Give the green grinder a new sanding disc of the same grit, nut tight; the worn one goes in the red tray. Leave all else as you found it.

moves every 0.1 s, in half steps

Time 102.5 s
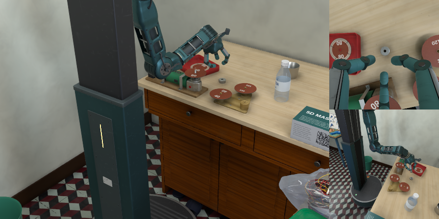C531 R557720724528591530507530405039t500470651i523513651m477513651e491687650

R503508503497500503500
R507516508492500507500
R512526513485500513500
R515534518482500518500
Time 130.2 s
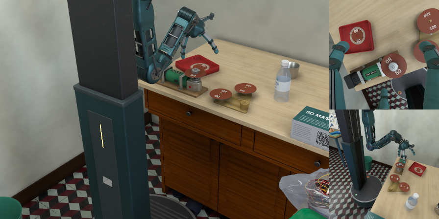C531 R535697715524592531493534406148t500416653i573542653m427542653e481689644

hold
hold
hold
hold
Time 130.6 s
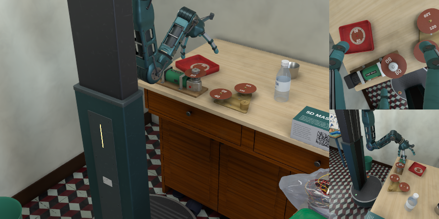C531 R535697715524592531493534406148t500416653i573542653m427542653e481689644

done
